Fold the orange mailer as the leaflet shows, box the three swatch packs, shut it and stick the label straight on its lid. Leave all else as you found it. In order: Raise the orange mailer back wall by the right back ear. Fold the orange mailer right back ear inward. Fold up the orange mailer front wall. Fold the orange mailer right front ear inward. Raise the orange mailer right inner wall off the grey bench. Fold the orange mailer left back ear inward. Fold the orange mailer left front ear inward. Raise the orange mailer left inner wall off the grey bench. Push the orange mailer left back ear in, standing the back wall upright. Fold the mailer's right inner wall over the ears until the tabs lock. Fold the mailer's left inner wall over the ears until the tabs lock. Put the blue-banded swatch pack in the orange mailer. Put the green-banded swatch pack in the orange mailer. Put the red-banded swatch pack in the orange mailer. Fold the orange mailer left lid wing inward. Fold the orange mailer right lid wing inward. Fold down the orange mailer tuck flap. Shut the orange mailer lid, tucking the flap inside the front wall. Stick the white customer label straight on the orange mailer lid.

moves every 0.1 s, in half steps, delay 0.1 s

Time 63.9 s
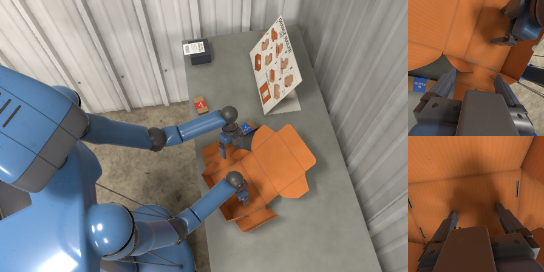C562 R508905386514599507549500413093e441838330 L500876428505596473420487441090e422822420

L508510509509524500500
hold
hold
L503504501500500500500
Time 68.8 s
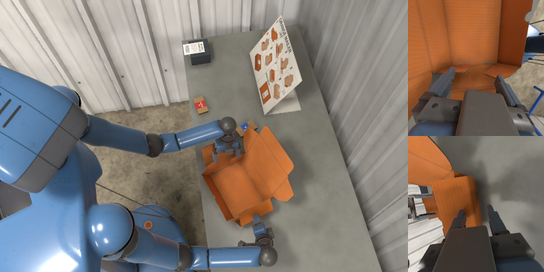C562 R524887349497569572532569435051e447838308 L493883422495598480403491476093e419826416

R483502560496496506500
R485502550
R486502543498498501500
R489502533
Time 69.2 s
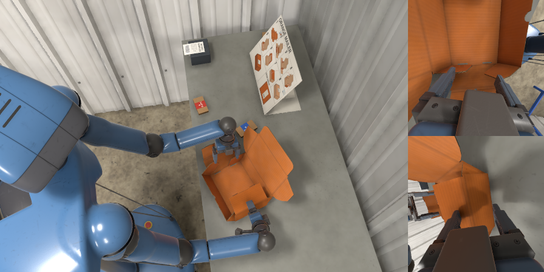C562 R518888364488569572530571436075e447839311 L493883422495598480403490477093e419826416

R495502519
R500504509
hold
hold
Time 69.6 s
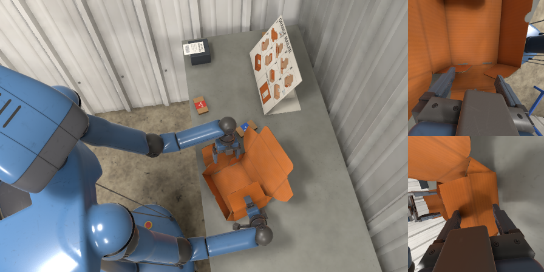C562 R517887368488569571531571437075e446839313 L493883422495598480403490476093e419826416

L489518496499502512500
L480518489496504517500
L475520487495502519500
L475520489497502519500
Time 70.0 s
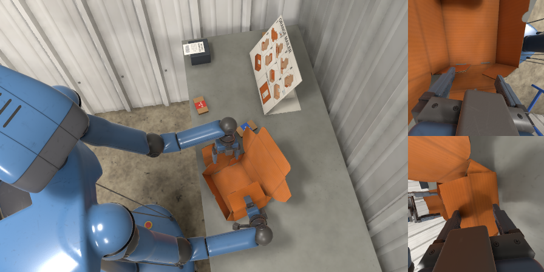C562 R516887368487569571531571437075e446839313 L491883421492598480403487478093e419826416

L475520489497502519500
L475520489495500519500
L480520494
L488516497
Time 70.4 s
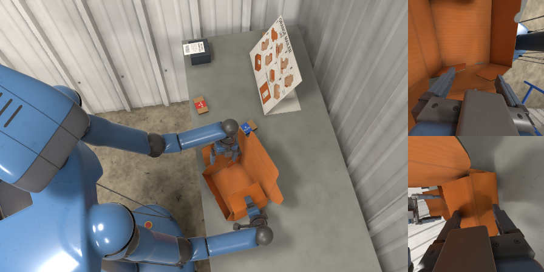C562 R517887368487569572531571437075e446839313 L488884419483596479405478479093e420825415

hold
hold
L492518501500502500500
L490524502502504495500
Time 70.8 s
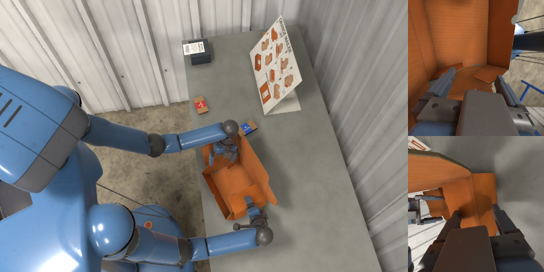C562 R517887368487569572531571437075e446839313 L487885419482596478405477479093e420825415

L488528503502504495500
L490530502500502496490
L497532499498496496500
L505534496499490498479
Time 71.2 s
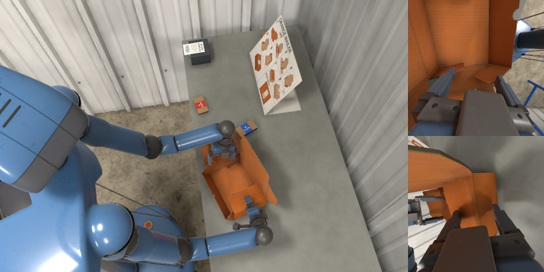C562 R517887368488569572531571437075e446839313 L486885420487597480403483481094e416828414

L505534491499486498500
L505530491500482496490
L508532494501480493500
L506532493503480492493
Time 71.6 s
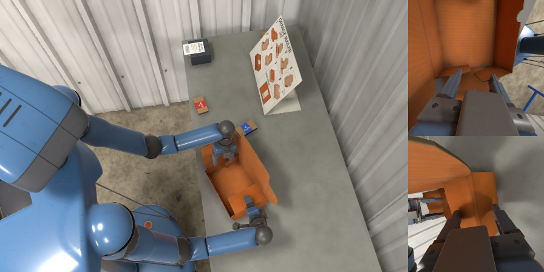C562 R516888368487569571531571437076e446839313 L489886420492598480405487473061e416828414

L507534497505480487500
L505532498505484487495
L503534503506492484500
L502532504506500484500
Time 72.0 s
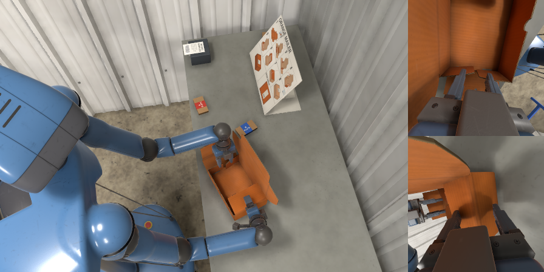C562 R516887368488569571531571437075e446839313 L492887419504598483408497461045e412831413

L502532504506502489500
L500532504506502493500
L500530504
L497528503500500504500
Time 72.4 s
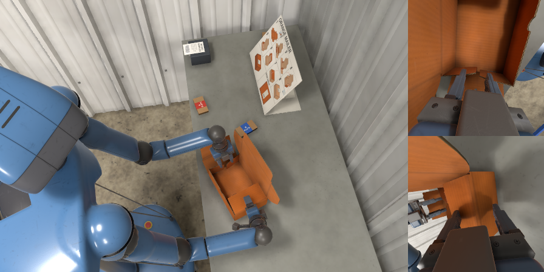C562 R516887368488569571531571437075e446839313 L493888419515598487408509461045e406834411

hold
L497528503
hold
hold
R500506511491502495497
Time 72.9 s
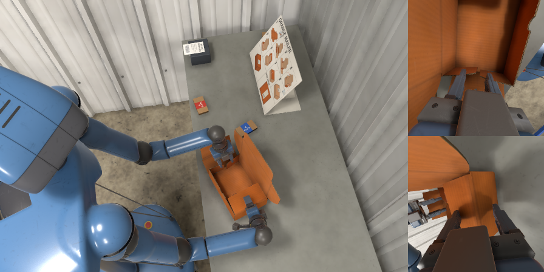C562 R516887368488569571531571437075e446839313 L493888419515598487408509462045e406834411

R496510517484502489496
R495514518476502486500
R499514513473502483500
R504514509470502482500
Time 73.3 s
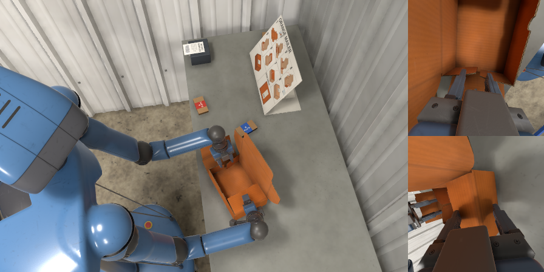C562 R515888370494577564534562429075e442840314 L493888419515598487408509462045e406834411

R506516508471502480495
R508516508473504479500
R507516506473504479496
R510516507472502477500
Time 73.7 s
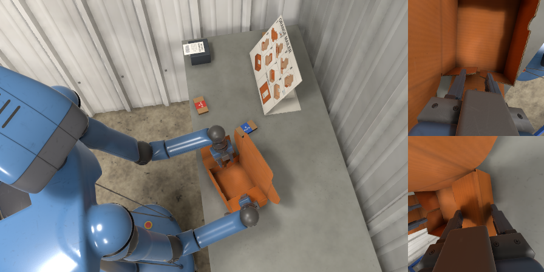C562 R515891371507588547541540418067e437841316 L493888419515598487408509462046e406834411

R510518507472502477496
R511518504474502476500
R512520503477502477494
R514524502483502477500
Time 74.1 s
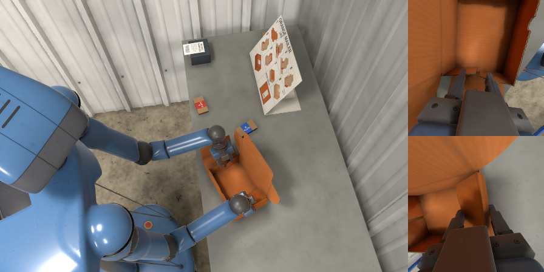C562 R516893372525593528544515411059e433842317 L493888419515598487408509462046e406834411

R517528504490502478492
R519528503496500482500
R518526505503500488490
R515520500506500493482
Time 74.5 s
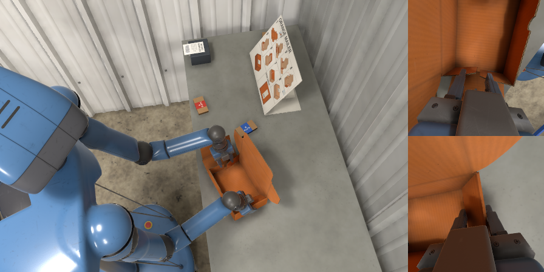C562 R519897371540589519544500410045e429843317 L493888419515598487408509462046e407834411

R511512495504500498490 L496528502499500503497
R508510494500502500490
R510508493498502501490
R509506492498500501490
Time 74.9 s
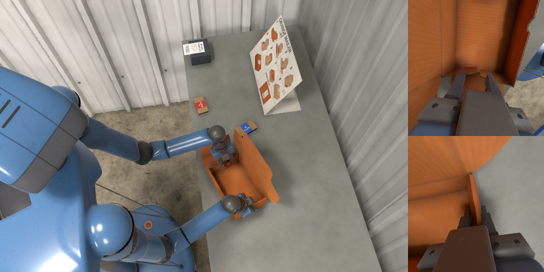C562 R521899370543588522544501410025e428843315 L493888420515598487408509462047e407834412

R511506491498500501490
R510504493497502499491
R508504494497502499492
hold
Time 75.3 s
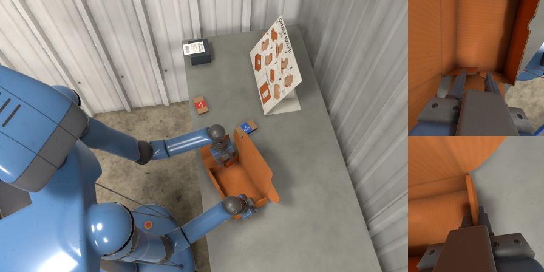C562 R521899369543588522544501410015e428843315 L493888420515598487408509462044e407834412

hold
hold
hold
hold
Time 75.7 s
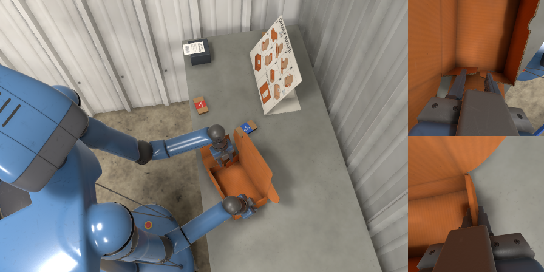C562 R522899369543588522544500410014e428843315 L493888420515598487408509462044e406834412

hold
hold
R507508497500500500507 L499524498
R508514499 L499520498
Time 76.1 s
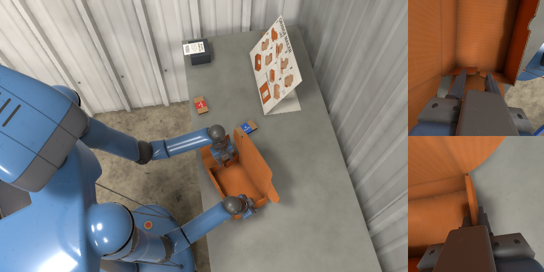C562 R522899369543588521544500410013e428843315 L493888420515598487408509462044e407834412

R508522499 L501516497
R506528499 L501512497
R507536501
R507538501499500503507
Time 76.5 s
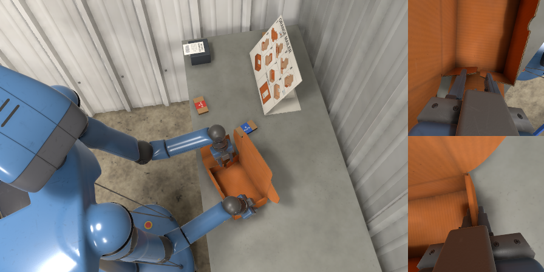C562 R522900369544587522544500410014e428843315 L493887420515598487408509462043e407834412

R505538502 L502512499
R505542502
R506542504
hold
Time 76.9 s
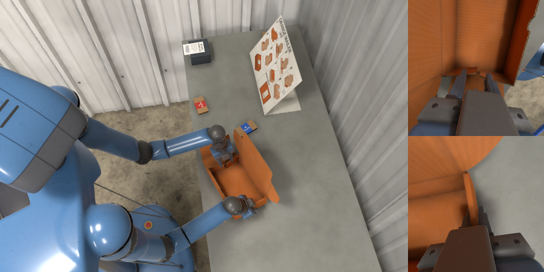C562 R522901369543588521544500410014e429843316 L493887420515598487408509462043e407834412

R506538504
hold
hold
R506542504502498499509
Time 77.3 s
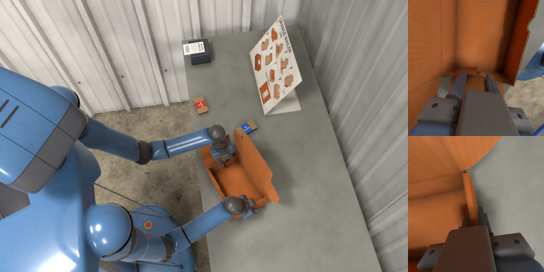C562 R522902369542588521544500410014e430843316 L493887420515598487408509462043e407834412

R506548504
hold
hold
R507546506
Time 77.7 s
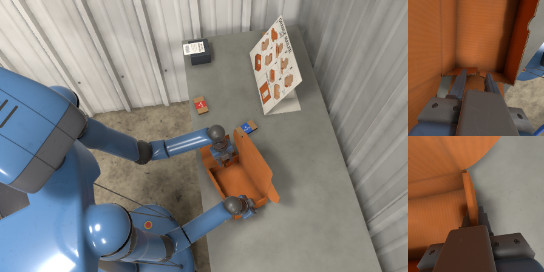C562 R522902369542588521544500410014e430843316 L492887420515598487408509462043e407834412

hold
hold
hold
hold
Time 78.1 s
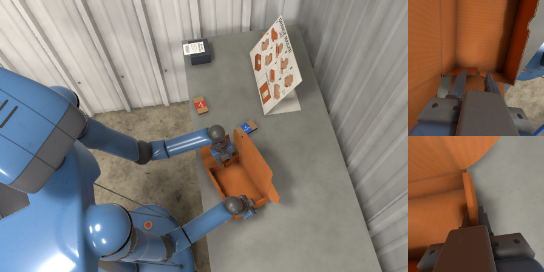C562 R522902369541589521545500410014e430843316 L492887420515598487408509462043e407834412

hold
hold
R507548506
R507550506
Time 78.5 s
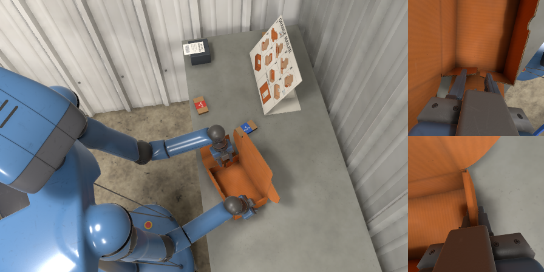C562 R522902369541589521545500411014e430843316 L492887420515598487408509462043e407834412

hold
hold
hold
hold
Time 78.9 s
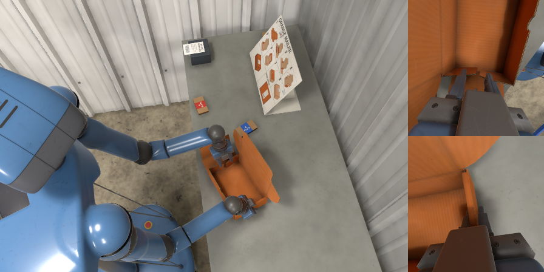C562 R521902369541589520545500410014e431843317 L492887420515598487408509462043e407834412

hold
hold
hold
hold
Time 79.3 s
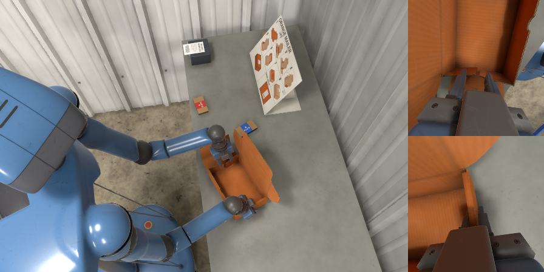C562 R521902369541589520545500410014e431843317 L492887420515598487408509462043e407834412

hold
R509540505504500494490 L503494501
R509534505 L503474501496494502500
R509528505 L502466505493478499500
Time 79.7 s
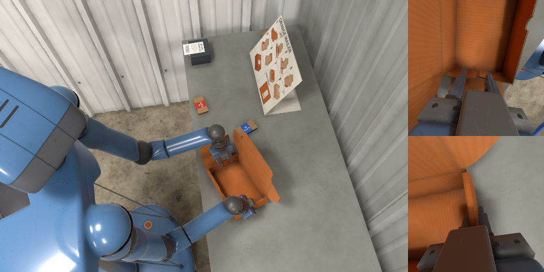C562 R521902369541589520545500411014e430843317 L492885420514598487408508461044e407834412

R507520506 L500470509490464498496
R507514506 L497478512488458499500
R507508506 L497484512486454498494
R506506504 L494488511485454496500
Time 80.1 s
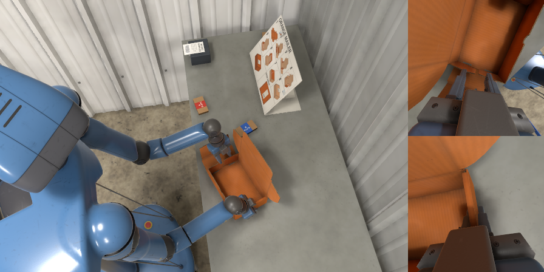C562 R522902369541589520545500411013e430843316 L491879422520597484422506437044e404836412

L492488512485454496500
L491488510486456498500
L493488510488456497496
L493490510488454497500
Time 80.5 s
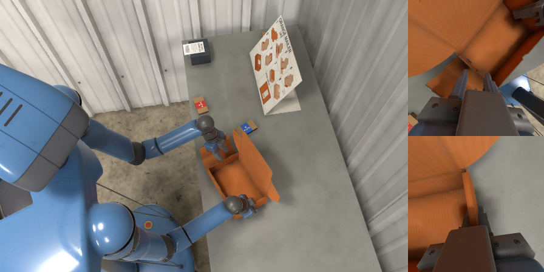C562 R522902369542589521545500411013e430843316 L489876424529594482449500414033e398838413

L493490510488454497500
L491488510486454498500
L492488512485454496495
L494490511487454495500
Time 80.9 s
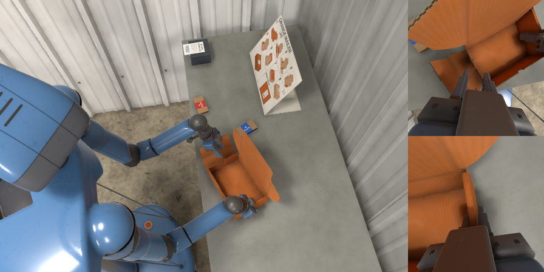C562 R522902369541589521545500411013e430843316 L487873426536592484478492403034e393840412

L493488510488456497500
L493488510488456497500
L494488511488454497496
L493490510488456497500
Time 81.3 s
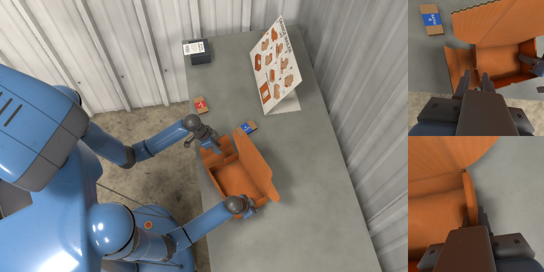C562 R522902369541589521545500411013e430843316 L485870429545589490516481403024e388841410

L493490510488460497500
L494492507490470498500
L498496505495480498500
L501498502497490499500
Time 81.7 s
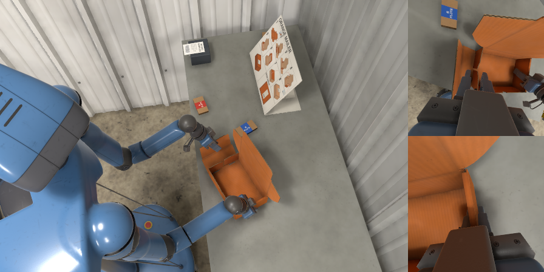C562 R522902369541589521545500411013e430843316 L484867430549587496541473413025e384842409

hold
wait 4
L499500498
hold
hold
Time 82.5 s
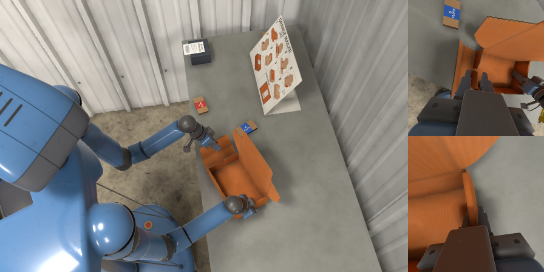C562 R522902369541589521545500411013e430843316 L484867430549587497543472414025e383843409

hold
L493502518497498497497
L484502538493498494496
L470504557487498490500
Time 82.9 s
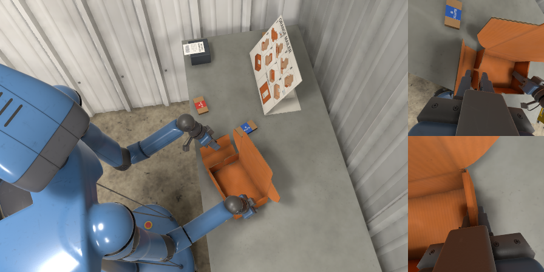C562 R522902369541589521545500411013e430843316 L483867432550587496543471414025e383843409

L463510571482496488500
L466526567476498486500
L476546550472500486505
L492562517468504492500
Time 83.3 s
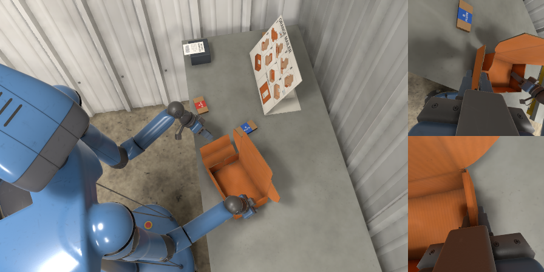C562 R522902369541589521545500411013e430843316 L475871447559579483540453421021e378843411

L510566487468506497526
L522554462471508500500
L529536448474510501527
L534528439480512504500
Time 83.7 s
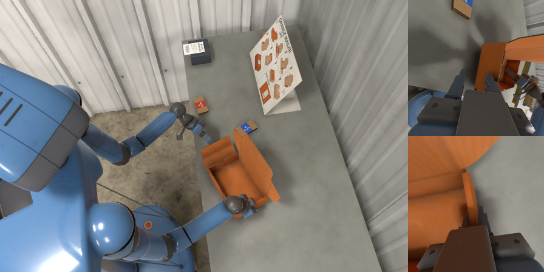C562 R522902369541589520545500411013e430843316 L477884443559571462535435433053e380843415

L539526439485512506513
L540518441490510507500
L537508444494508507500
L533502451498504505500
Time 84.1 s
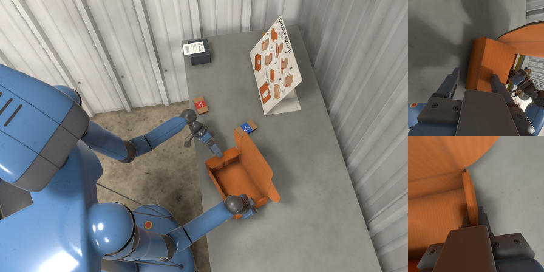C562 R522902369541589520545500410013e430843316 L485888429553568450532429437074e386841417

L530500454500502504500
R503506501 L525500458503502503500
L521502464511500504497
L516508476521498508500
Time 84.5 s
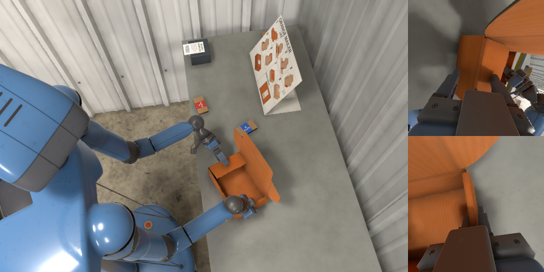C562 R522902369541589520545500410013e430843316 L491888420549571449533431436073e390840415

L511512486529496511495
L508512494533496511500
L507512497533496511500
L506514499533496511497
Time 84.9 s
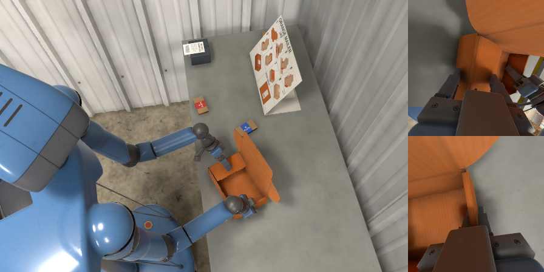C562 R522902369541589520544500410013e430843316 L493889417545582465539446425069e391840412

L507514501534498509495
L507514501536498506500
L507516501536498506496
L506516504534498507500
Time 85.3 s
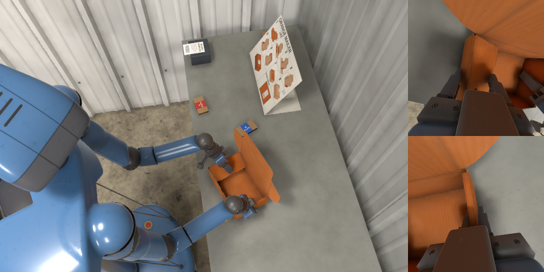C562 R522902369541589520544500410013e430843316 L494892417539592492544474414060e393840408

L507518506533498505493
L508522509530498500500
L510524509526498495492
L509526511517498490500
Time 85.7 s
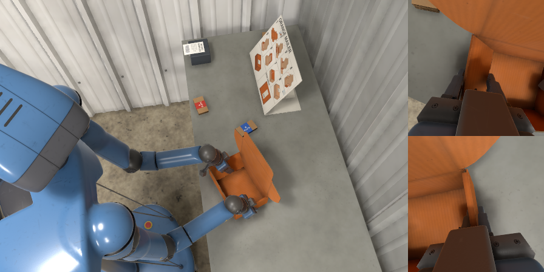C562 R522902369541589519544499410013e430843316 L495896419537592516546497411048e394840405

L511526510510500487490
L505518511505500491490
L501510506501500497490
L498506510500500500490
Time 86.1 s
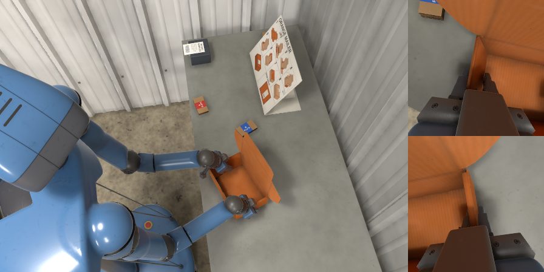C562 R522902369541589519544499410013e430843316 L496899421543587522546500411033e392841404

L498504510500498500490
L495504513500498500490
L496502511500498500490
L498502510501498502490
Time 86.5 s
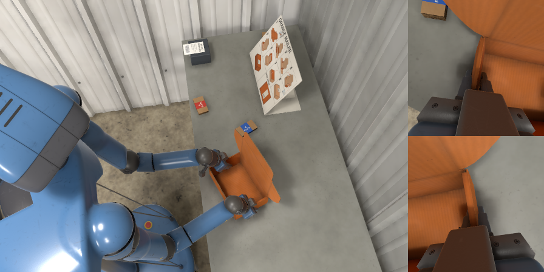C562 R522902369541589520544500410013e430843316 L495899423544587521545499411018e391841405

L501502506503500501492
L502502504503500501492
hold
hold
